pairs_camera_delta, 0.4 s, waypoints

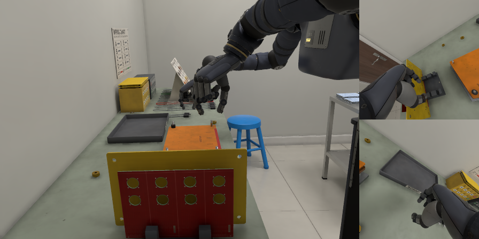R 42 -61 1362, 5 96 28, -97 -2 23, 19, tips 15 23 124, 15 70 126, 6 43 74, -10 40 66, -21 39 60. L 77 -27 720, 5 96 29, 99 -9 13, 19, tips 15 -23 125, 15 -70 126, 7 -43 74, -10 -41 66, -22 -39 59. Base. Camera 448, -5 -96 -29

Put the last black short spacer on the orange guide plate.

R: position x=+31 y=-14 z=+91 rotation rx=+0.7 ry=+8.8 rz=+2.5 thumb thumb_x=+0 thumb_y=+0 thumb_z=+0 index index_x=+0 index_y=-1 index_z=+0 middle middle_x=+0 middle_y=+0 middle_z=+0 ring ring_x=+0 ring_y=+0 ring_z=+0 little little_x=+0 little_y=+0 little_z=+0 | L: position x=+18 y=+29 z=-98 rotation rx=-0.2 ry=+0.7 rz=-0.2 grip=+1 thumb thumb_x=+0 thumb_y=+0 thumb_z=+0 index index_x=+0 index_y=+0 index_z=+0 middle middle_x=+0 middle_y=+0 middle_z=+0 ring ring_x=+0 ring_y=+0 ring_z=+0 little little_x=+0 little_y=+0 little_z=+0 | base forward=+0 left=+0 turn_left=+0.0
